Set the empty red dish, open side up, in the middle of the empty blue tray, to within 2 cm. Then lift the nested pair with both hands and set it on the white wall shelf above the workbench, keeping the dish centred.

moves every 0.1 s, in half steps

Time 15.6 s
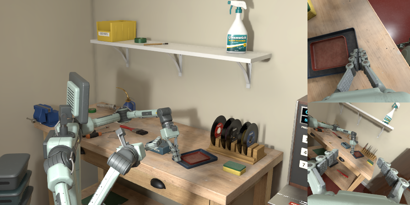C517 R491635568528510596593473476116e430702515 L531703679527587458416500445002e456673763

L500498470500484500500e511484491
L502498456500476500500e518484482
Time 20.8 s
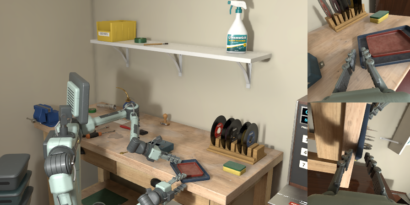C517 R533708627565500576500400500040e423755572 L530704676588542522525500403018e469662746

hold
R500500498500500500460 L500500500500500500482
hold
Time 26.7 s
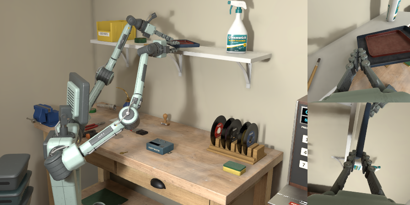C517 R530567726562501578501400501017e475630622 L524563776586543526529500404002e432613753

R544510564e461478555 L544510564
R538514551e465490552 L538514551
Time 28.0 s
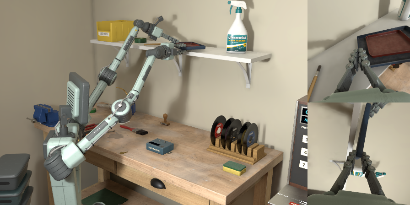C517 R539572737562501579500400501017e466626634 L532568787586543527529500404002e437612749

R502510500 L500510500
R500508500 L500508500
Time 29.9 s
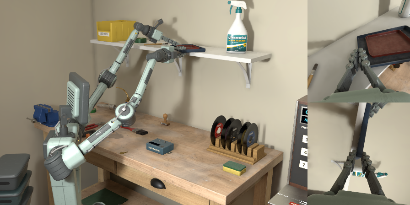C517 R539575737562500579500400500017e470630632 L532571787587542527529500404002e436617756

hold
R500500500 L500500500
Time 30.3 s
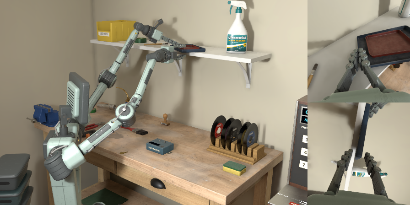C517 R538575737561500579500400500040e470630632 L532571787587542527529500404002e436617756

R493500491
R479500473
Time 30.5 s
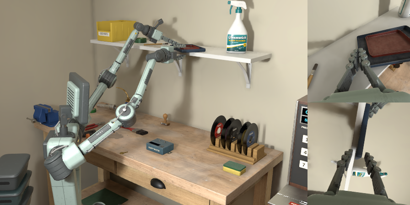C517 R538575737561500579500400500040e471631630 L532571787587542527529500404002e436617756

R467502456 L498500500500496500500
R459504444 L498500500500490500500
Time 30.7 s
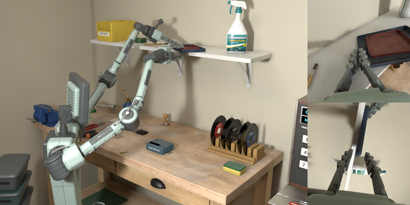C517 R535575733562499579500400499040e476633624 L532571787587542527530500404002e436617756

R451510439 L496500499500484500500
R450518437 L494500499500478500500
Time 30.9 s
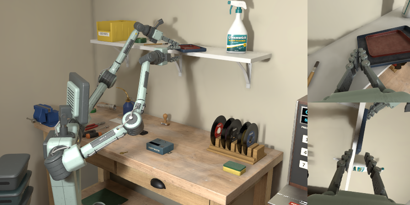C517 R530576727562499579499400499040e480635616 L532571787585542531534500406002e436618756

R453524440 L494500497500476500500
R460524449 L497500496500476500500
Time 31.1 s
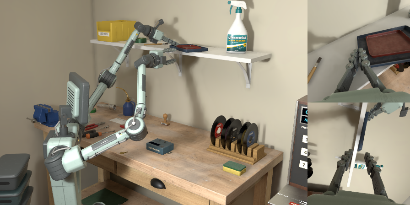C517 R524579718562499579499400499040e483638609 L531571787581542540544500410002e436617756

R467522459e515522464 L497500496500474500500
R476518471e511518475 L497500496498474500500
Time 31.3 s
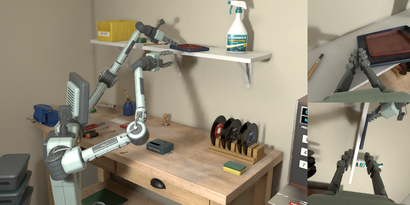C517 R520581713562499579499400499040e485641604 L531571786577542548553500415002e437617754

R484512482 L499500494498474500500
R495506491 L499500494500474500500
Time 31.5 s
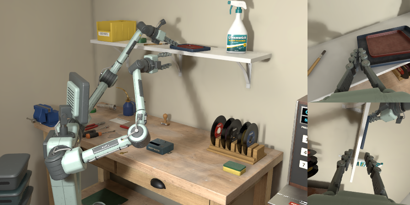C517 R518583711562499579500400499040e486642602 L531571786572542555561500421002e438615752

L499500494500476500500
L501500496500480500500
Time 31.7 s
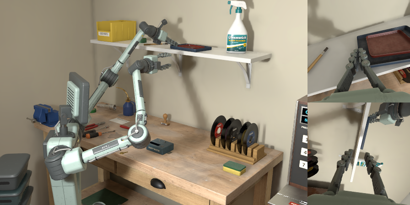C517 R518583711562499579500400499040e486643602 L530571785567542561567500426002e439614750

L501500496500484500500
L501500496500486500500
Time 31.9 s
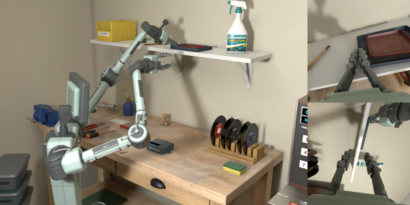C517 R518583711562500579500400500040e486643602 L530571785563542565572500431002e441613747

L502500496500492500512
L500500498500496500500
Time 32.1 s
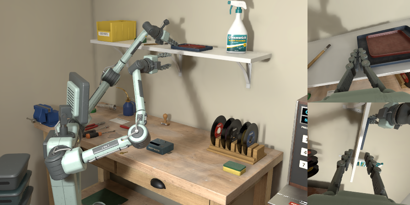C517 R518583711562500579500400500040e486643602 L531571784560542568575500434002e442612746

hold
hold
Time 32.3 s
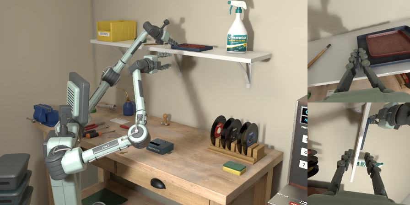C517 R518583711562500579500400500040e486643602 L531571784559542569576500435002e442612745

hold
hold
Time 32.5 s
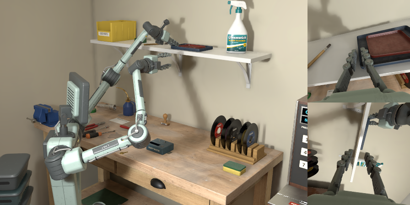C517 R518583711562500579500400500040e486643602 L531571784559542569576500435018e442612745

hold
hold
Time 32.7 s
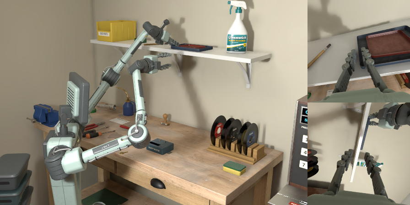C517 R518583711562500579500400500040e486643602 L531571784559542569576500435018e442612745

L495496493
L484488482
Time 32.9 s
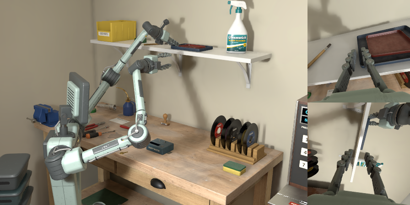C517 R518583711562500579500400500040e486643602 L530571783559542569576500435018e441612745

L470478466
L458472450502500498500
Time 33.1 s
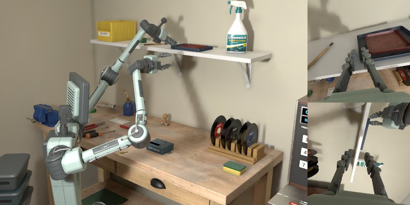C517 R518583711562500579500400500040e486643602 L526568778559542569576500435018e440611745

L447476439504500497500
L440486434507500493500
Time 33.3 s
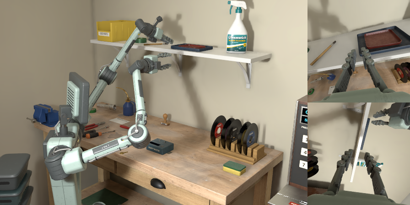C517 R518583711561500579500400500040e486643602 L521566773560540569576500435018e437610747

L438496434509500491500
L444500436509500493500
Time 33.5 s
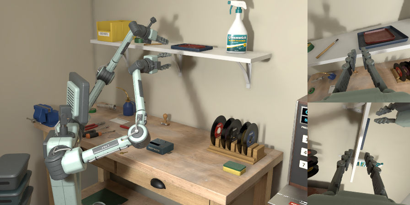C517 R518583711561500579500400500040e486643602 L514565765561535571576500435018e434611751

L454500446507500495500
L465498459504500497500
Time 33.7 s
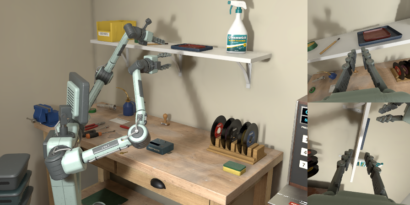C517 R518583711561500579500400500040e486643602 L509565759562531572576500434018e432612753

L479500477502500498500
hold
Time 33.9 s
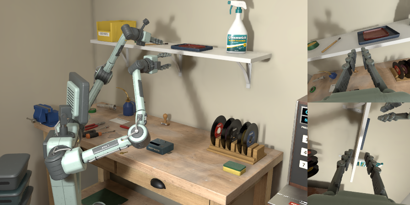C517 R518583711561500579500400500040e486643602 L506565756563529572575500434018e431612753

L500502500
L500500500
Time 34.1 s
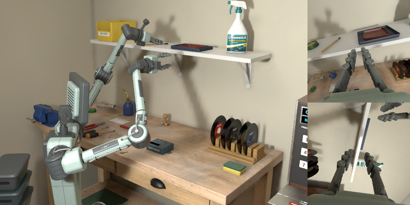C517 R518583711562500579500400500040e486643602 L506565756563529572576500434018e431612753

hold
hold
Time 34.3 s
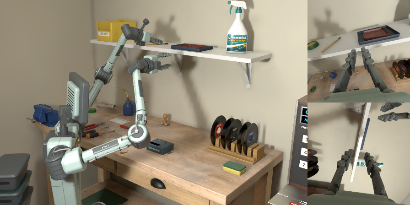C517 R518583711562500579500400500040e486643602 L506565756563529572576500434018e431612753

hold
hold
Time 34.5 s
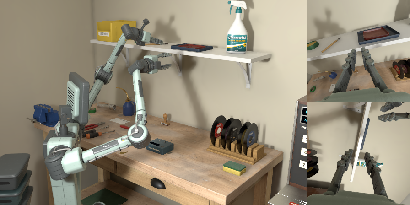C517 R518583711562500579500400500040e486643602 L506565756563529572576500434018e431611753

hold
hold
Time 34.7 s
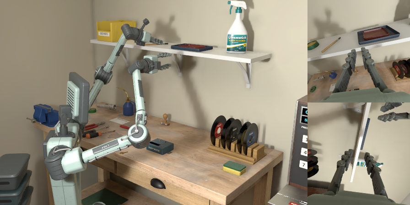C517 R518583711562500579500400500040e486643602 L506565756563529572576500434018e431611753

hold
hold
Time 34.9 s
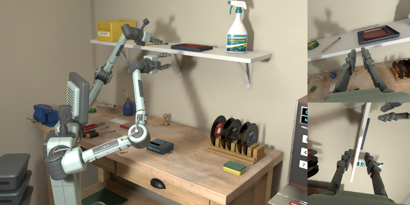C517 R518583711562500579500400500040e486643602 L506565756563529572576500434018e431611753

hold
hold
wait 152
done
